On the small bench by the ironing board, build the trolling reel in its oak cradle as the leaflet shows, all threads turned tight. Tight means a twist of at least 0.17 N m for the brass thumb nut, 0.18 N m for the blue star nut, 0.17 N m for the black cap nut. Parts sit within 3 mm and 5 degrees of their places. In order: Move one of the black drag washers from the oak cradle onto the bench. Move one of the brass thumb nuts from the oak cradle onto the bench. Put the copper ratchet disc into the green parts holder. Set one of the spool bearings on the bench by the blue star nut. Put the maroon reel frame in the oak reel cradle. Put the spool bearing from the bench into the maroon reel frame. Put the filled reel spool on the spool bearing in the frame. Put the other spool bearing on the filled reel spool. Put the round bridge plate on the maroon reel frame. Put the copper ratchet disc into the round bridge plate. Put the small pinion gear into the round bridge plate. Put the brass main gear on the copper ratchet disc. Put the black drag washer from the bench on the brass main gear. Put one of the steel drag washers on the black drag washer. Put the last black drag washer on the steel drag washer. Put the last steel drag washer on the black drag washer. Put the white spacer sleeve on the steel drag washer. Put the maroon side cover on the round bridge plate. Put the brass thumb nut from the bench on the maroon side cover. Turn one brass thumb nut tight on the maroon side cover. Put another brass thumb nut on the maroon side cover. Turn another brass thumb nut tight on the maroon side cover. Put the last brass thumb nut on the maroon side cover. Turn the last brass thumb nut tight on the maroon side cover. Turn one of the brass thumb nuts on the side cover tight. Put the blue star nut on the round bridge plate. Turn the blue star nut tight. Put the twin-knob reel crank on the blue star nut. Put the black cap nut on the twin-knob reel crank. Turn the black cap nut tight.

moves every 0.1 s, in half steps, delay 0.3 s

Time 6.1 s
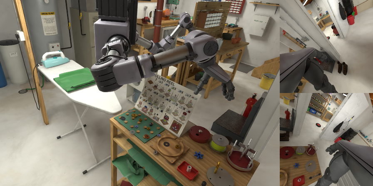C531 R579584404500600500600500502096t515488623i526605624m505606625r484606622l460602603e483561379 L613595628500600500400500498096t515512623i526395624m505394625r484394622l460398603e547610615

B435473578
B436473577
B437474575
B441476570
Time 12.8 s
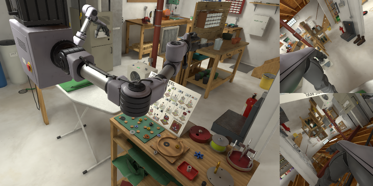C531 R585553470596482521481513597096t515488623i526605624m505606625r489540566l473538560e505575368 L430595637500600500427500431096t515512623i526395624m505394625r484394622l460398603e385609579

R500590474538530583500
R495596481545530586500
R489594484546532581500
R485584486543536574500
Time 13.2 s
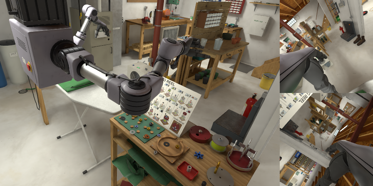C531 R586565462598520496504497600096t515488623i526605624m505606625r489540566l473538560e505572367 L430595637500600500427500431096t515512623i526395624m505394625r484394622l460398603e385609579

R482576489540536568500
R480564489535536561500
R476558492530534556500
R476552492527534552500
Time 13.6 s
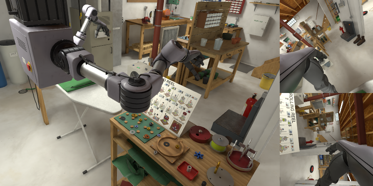C531 R583587458569572492535477591096t515488623i526605624m505606625r489540566l473538560e505570367 L430595637500600500427500431096t515512623i526395624m505394625r484394622l460398603e385609579

R478546492524534547500
R479536495519530539500
R481530495514526534500
R483524495511524529500
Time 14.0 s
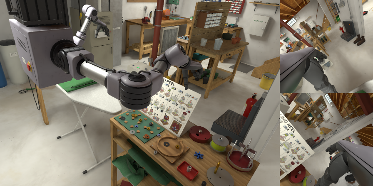C531 R577601456532595499566479572096t515488623i526605624m505606625r489540566l473538560e505568367 L430595637500600500427500431096t515512623i526395624m505394625r484394622l460398603e385609579

R483522497510520525500
R487516498507516519500
R492512499506512513500
R496506499503506508500
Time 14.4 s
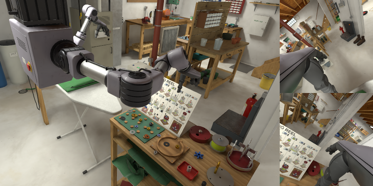C531 R572608456507600506583491555096t515488623i526605624m505606625r489540566l473538560e505566367 L430595637500600500427500431096t515512623i526395624m505394625r484394622l460398603e385609579

hold
hold
hold
R503522493498506500500t500501500i500499500m500499500
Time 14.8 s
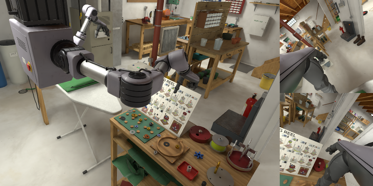C531 R569611456497599511588498547096t515488623i526605624m505606625r489540566l473538560e505566367 L430595637500600500427500431096t515512623i526395624m505394625r484394622l460398603e385609579

R506548485498512500500t500504501i500496501m500496500
R506576477496518499500t500507501i499493501m500492500e490618500
R503594471495524497500t500509501i499491501m500490500e484634503
R496606466493530497500t500510500i499490500m500489500e471640511
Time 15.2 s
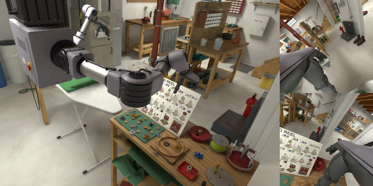C531 R569612455497599510589498546096t515488623i526605625m505606625r489540566l473538560e505566367 L430595637500600500427500431096t515512623i526395624m505394625r484394622l460398603e385609579

R490608465493534497500t500511500i499490500m500489500
R478608467494536499500t500511500i499490500m500489500
R468602469492536501500t500511500i499489500m500489500
R458596471492538501500t500511500i499489500m500489500
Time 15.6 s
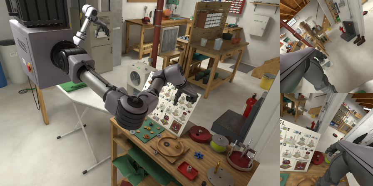C531 R570630449500600508595498530082t515498624i525595626m505596625r489540566l473538560e502592368 L430595637500600500427500431096t515512623i526395624m505394625r484394622l460398603e385609579

R455586475492536501500t500512500i499490500m500489500
R458566481492530501500t500511500i499490500m500489500
R467548487494522503500t500510500i499489500m500489500
R483524493t500509500i499494500m500495500
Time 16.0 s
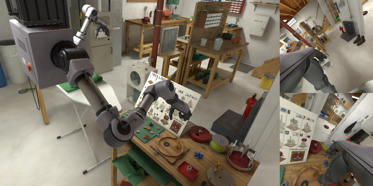C531 R564651443501600504600499505056t515511624i524581626m505582625r489540566l473538560e490620375 L430595637500600500427500431096t515512623i526395624m505394625r484394622l460398603e385610579

R495508497498504500500t500502500i499494500m500495500
Rt500503500m500497500
Rt500501500m500499500
Rt500509498i500495498m500496498r500500498l500500498
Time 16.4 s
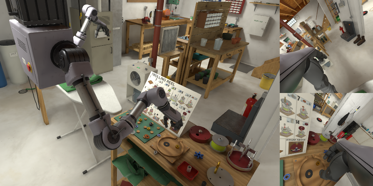C531 R558662440499600500599501489031t515523624i522569626m505569625r489540566l473538560e481632381 L430595637500600500427500431096t515512623i526395624m505394625r484394622l460398603e385610579

Rt500502500i500500499m500499500r500500499l500499500
Rt500503500i500498500m500498500
Rt500505499i500497500m500497500r500500498l500500499
Rt500499500i500501500m500501500r500500501l500501500
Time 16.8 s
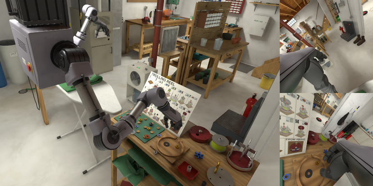C531 R558662440500600500599500488024t515527624i522565625m505567625r489540566l473538559e480633382 L430595637500600500427500431096t515512623i526395624m505394625r484394622l460398603e385610579

Ri500502500m500501500
R500504500l500500501
R500520502t500498501
R499544504
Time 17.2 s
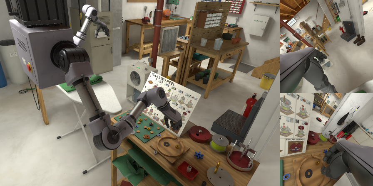C531 R558662440500600500599500488016t515532623i522562625m505564625r489540564l473538558e480633382 L430595637500600500427500431096t515512623i526395624m505394625r484394622l460398603e385610579

R499570506
R499584508502498498500
R499576506
R498558502
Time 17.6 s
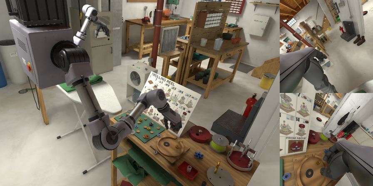C531 R558666440499600500599501488023t515528624i522565625m505566625r489540566l473538559e478636384 L430595637500600500427500431096t515512623i526395624m505394625r484394622l460398603e385610579

R500530500
R500510500500500500500
hold
hold
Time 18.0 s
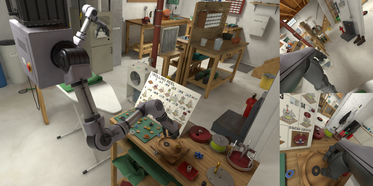C531 R558681441500600500599500489023t515528625i522565625m505566625r489540566l473538559e470643391 L430595637500600500427500431096t515512623i526395624m505394625r484394622l460398603e385610579

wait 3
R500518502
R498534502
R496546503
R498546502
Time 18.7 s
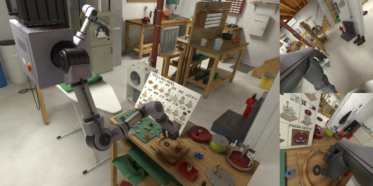C531 R558682441500600500599500489023t515528625i522565625m505566625r489540566l473538559e470643391 L430595637500600500427500431096t515512623i526395624m505394625r484394622l460398603e385610579

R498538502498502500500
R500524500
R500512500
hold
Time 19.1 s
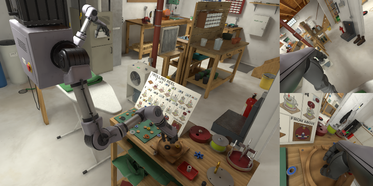C531 R557691442500600500599500489023t515528625i522565625m505566625r489540566l473538559e467646395 L430595637500600500427500431096t515512623i526395624m505394625r484394622l460398603e385610579

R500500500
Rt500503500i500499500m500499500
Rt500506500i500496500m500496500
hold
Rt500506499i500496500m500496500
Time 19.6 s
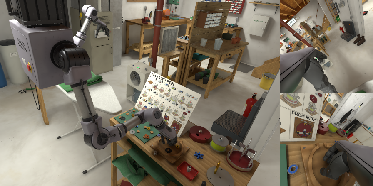C531 R557694442500600499599500488023t515528625i522565625m505566625r489540566l473538559e466647397 L430595637500600500427500431096t515512623i526395624m505394625r484394622l460398603e385610579

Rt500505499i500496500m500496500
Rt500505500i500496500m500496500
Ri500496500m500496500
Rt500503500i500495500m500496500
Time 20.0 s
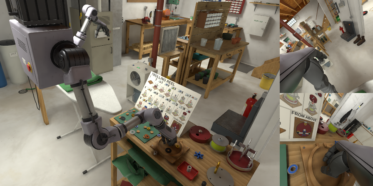C531 R557694442500600499599500488013t515533625i522562625m505562625r489540566l473538559e466647397 L430595637500600500427500431096t515512623i526395624m505394625r484394622l460398603e385610579

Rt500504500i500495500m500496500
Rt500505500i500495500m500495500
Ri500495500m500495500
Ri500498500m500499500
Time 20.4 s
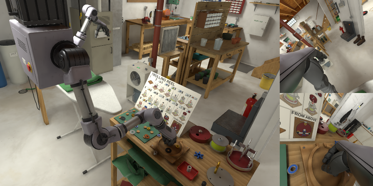C531 R557694442500600499599500488004t515538624i521557625m505557625r489540566l473538559e466647397 L430595637500600500427500431096t515512623i526395624m505394625r484394622l460398603e385610579

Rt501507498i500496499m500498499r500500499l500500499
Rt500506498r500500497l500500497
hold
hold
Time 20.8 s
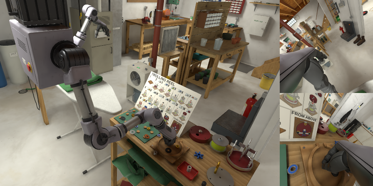C531 R557694442500600499599500488000t515542625i521553626m505552625r489540566l473538559e466647397 L430595637500600500427500431096t515512623i526395624m505394625r484394622l460398603e385610579

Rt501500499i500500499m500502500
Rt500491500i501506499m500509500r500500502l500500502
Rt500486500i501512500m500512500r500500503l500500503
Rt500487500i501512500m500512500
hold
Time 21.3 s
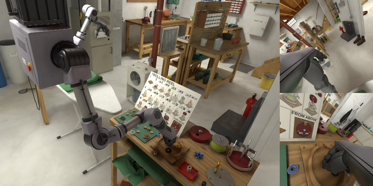C531 R557694442500600499599500488000t515542624i521553626m505553625r489540563l473538557e466647397 L430595637500600500427500431096t515512623i526395624m505394625r484394622l460398603e385610579

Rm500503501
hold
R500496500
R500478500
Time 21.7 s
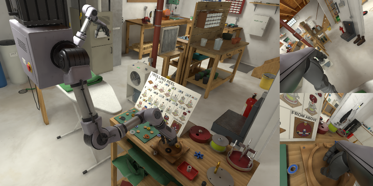C531 R557694442500600499599500488022t515529624i522565625m505566625r489540566l473538559e466647397 L430595637500600500427500431096t515512623i526395624m505394625r484394622l460398603e385610579

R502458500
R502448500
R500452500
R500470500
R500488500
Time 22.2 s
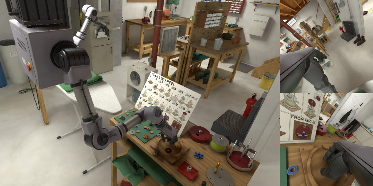C531 R557690442500600499599500488023t515528624i522566625m505566626r489540566l473538560e467646395 L430595637500600500427500431096t515512623i526395624m505394625r484394622l460398603e385610579

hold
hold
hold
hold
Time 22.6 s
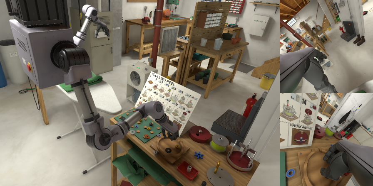C531 R557683442500600499599500488023t515528624i522566625m505566626r489540566l473538560e469644393 L430595637500600500427500431096t515512623i526395624m505394625r484394622l460398603e385610579

hold
R501498492500492500500
R503494481502484500500
R503492469502476500500
R502490463500470500500
R501488461500466500500
R504490463502466500500
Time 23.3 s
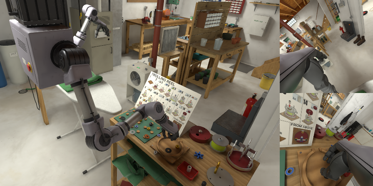C531 R558682440500600500600500494023t515528624i522566625m505566626r489540566l473538560e470642388 L430595637500600500427500431096t515512623i526395624m505394625r484394622l460398603e385609579

R502504473502474500500
R499516484502486500500
R499516494
R502504498500498500500
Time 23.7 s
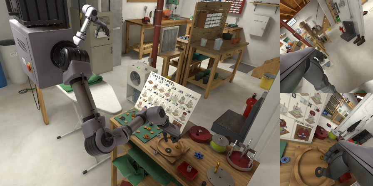C531 R558680432500600500599500517023t515528624i522566625m505566626r489540566l473538560e476625369 L430595637500600500427500431096t515512623i526395624m505394625r484394622l460398603e385609579

R500500500
hold
hold
hold
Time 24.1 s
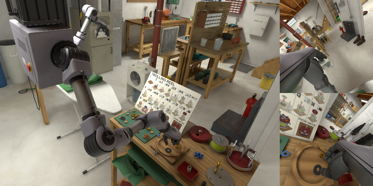C531 R558683430500600500597500523023t515528624i522566625m505566626r489540566l473538560e477622366 L430595637500600500427500431096t515512623i526395624m505394625r484394622l460398603e385610579

hold
R502518500
R502534500
R500546502
R502546500
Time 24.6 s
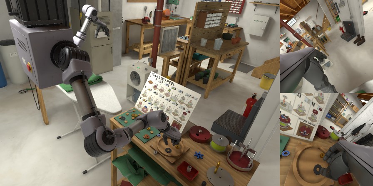C531 R558683430500600500597500523023t515528624i522566625m505566626r489540566l473538560e477622366 L430595637500600500427500431096t515512623i526395624m505394625r484394622l460398603e385610579

R500538500
R500526500500500500500
R500512502
hold
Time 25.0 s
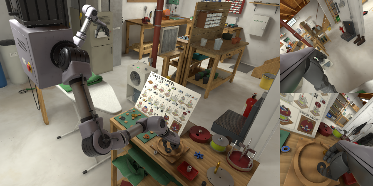C531 R559692430500600500597500523023t515528624i522566625m505566626r489540566l473538560e472630372 L430595637500600500427500431096t515512623i526395624m505394625r484394622l460398603e385610579

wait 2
Rt501503501i500497500m500496500
Rt501504500i500495500m500494499
Rm500494500
Rt501506500i500495500m500499500
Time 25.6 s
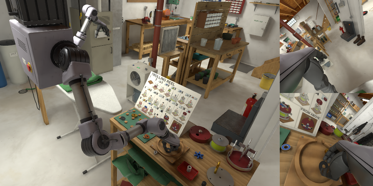C531 R559694430500600500597500523023t514528624i522566625m505566626r489540566l473538560e471633374 L430595637500600500427500431096t515512623i526395624m505394625r484394622l460398603e385610579

R498504498t501502500i500495500m500499499
Ri500495500
Rt501505499i500499500m500497499
Rt501510497i500497498m500495498r500500499l500500499
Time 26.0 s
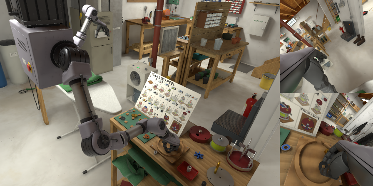C531 R559694430500600500597500523018t514528625i522560625m505563626r489540566l473538560e471632374 L430595637500600500427500431096t515512623i526395624m505394625r484394622l460398603e385610579

Rt501514496i500495498m500493498r500500497l500500497
Rt502515496m500492497
Rr500500497
Rr500500497l500500498
Rl500500498
Rr500500497l500500498
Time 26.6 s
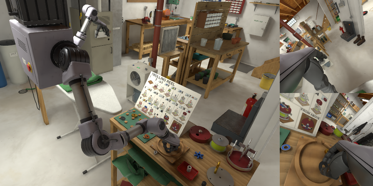C531 R559694430500600500597500523018t514529625i522560626m505564626r489540564l473538557e471632374 L430595637500600500427500431096t515512623i526395624m505394625r484394622l460398603e385610579

Rr500501497l500500498
R500494498
R500472498r500501497l500501498
R513456492500498500500
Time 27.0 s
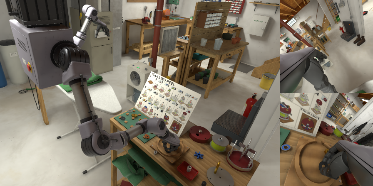C531 R559694430500600500597500523018t514529625i522560626m505564626r489540561l473538555e471632374 L430595637500600500427500431096t515512623i526395624m505394625r484394622l460398603e385610579

R537452479500490500500
R563466465500482502500r500501499l500501498
R583482451500478500500
R596494445500474500500
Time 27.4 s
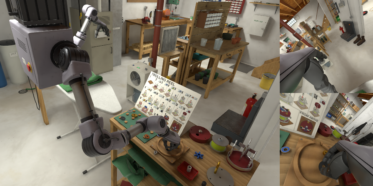C531 R559689430500600500597500524018t514529625i522560626m505564626r488541557l473538553e474628370 L430595637500600500427500431096t515512623i526395624m505394625r484394622l460398603e385610579

R599500440500474500500
R602502442502474498500
R599506440500474498500
R578518456500478498500
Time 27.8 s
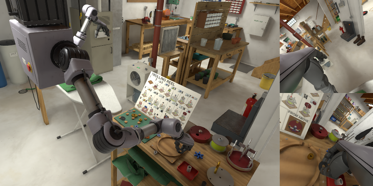C531 R575685420499600500592501538018t514529625i522560626m505564626r488542556l472539551e485617368 L430595637500600500427500431096t515512623i526395624m505394625r484394622l460398603e385609579

R541534479
R511540494500496500500
R498524500498498500500
R500508500
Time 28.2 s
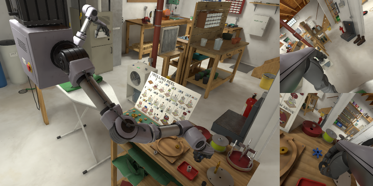C531 R595686409500600501584499554018t514529625i522560626m505564626r488542556l472539551e497618382 L430595637500600500427500431096t515512623i526395624m505394625r484394622l460398603e385610579

hold
hold
hold
hold
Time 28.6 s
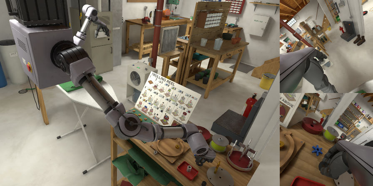C531 R596691408500600501583500556018t514529625i522560626m505564626r488542556l472539551e499621387 L430595637500600500427500431096t515512623i526395624m505394625r484394622l460398603e385610579

hold
R500512500502500500500
R500526500504500501500
R500528500
R500520500r500501500l500501500
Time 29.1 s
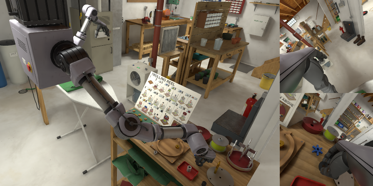C531 R596691408500600501583500556018t514529625i522560626m505564626r488542556l472539551e499621387 L430595637500600500427500431096t515512623i526395624m505394625r484394622l460398603e385610579

R500512500t501511497i500497498m500494498r500500502l500500502
R500504500t501504499i500502499m500499499r500499505l500499504
Rt501500499i501505499m500502499r500496508l501497506
Rt501499499i501506500m500502499r500498507l501498506
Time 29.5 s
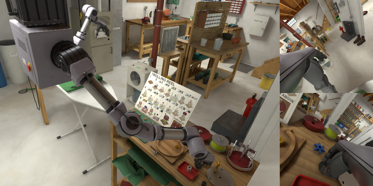C531 R596696408499600503583499556018t514529625i522560626m505564626r488543556l472540551e501622391 L430595637500600500427500431096t515512623i526395624m505394625r484394622l460398603e385610579

Rt500498500r500499505l500499505
hold
Ri500500501
Rr500500501
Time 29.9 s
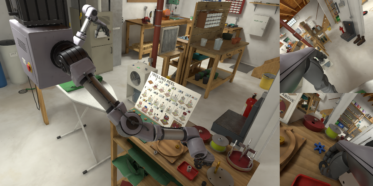C531 R596697409499600503583499556022t515529624i522565625m505565625r489540564l473537557e501622392 L430595637500600500427500431096t515512623i526395624m505394625r484394622l460398603e385610579

Ri500499500
hold
R500496500
R500478498
R500458500t500499500i500502500m500502500
R493448507500490500500t500497500i500504500m500504500
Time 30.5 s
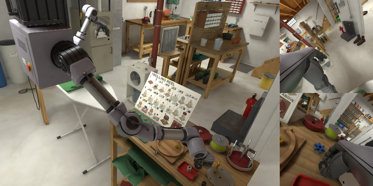C531 R596696409499600503583499556023t515527624i522566625m505566625r489540566l473537559e501622392 L430595637500600500427500431096t515512623i526395624m505394625r484394622l460398603e385610579

R483454519500480500500
R474468529500470500500
R471484533500466500500
R472492535502464500500
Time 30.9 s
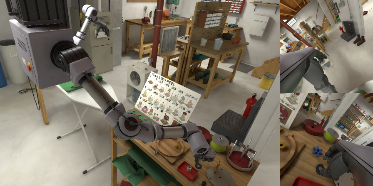C531 R595688410500600502581499559027t515526625i522568625m505568625r489540566l473537559e499620386 L430595637500600500427500431096t515512623i526395624m505394625r484394622l460398603e385610579

R469492534502464500500
R469492534500464500500
R471492533500464500500
R472490535500462500500
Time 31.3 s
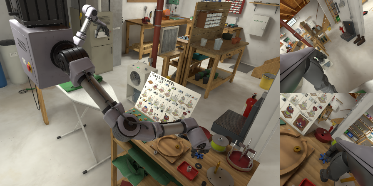C531 R589685416500600502564499577030t515524625i522569625m505570625r489540566l473537559e499617381 L430595637500600500427500431096t515512623i526395624m505394625r484394622l460398603e385610579

R471490533500464500500
R469492534500464500500
R469492534500464500500
R471492533498464500500
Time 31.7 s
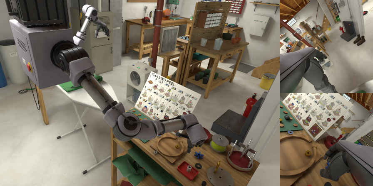C531 R583683423500600501542499591030t515524625i522569625m505570625r489540566l473537559e499616381 L430595637500600500427500431096t515512623i526395624m505394625r484394622l460398603e385610579

R471492533498464500500
R471492533500464500500
R473492531500466500500
R480506524500476500500
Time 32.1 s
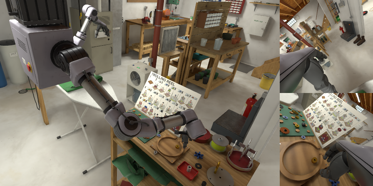C531 R577681430500600500517500599030t515524625i522569625m505570625r489540566l473537559e499617383 L430595637500600500427500431096t515512623i526395624m505394625r484394622l460398603e385610579

R488518514500486502500
R493516505
R498506502500498500500
hold
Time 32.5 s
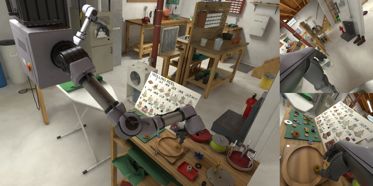C531 R572681436501600500496500600030t515524625i522569625m505570625r489540566l473537559e500619387 L430595637500600500427500431096t515512623i526395624m505394625r484394622l460398603e385610579

hold
hold
hold
hold
R498516500
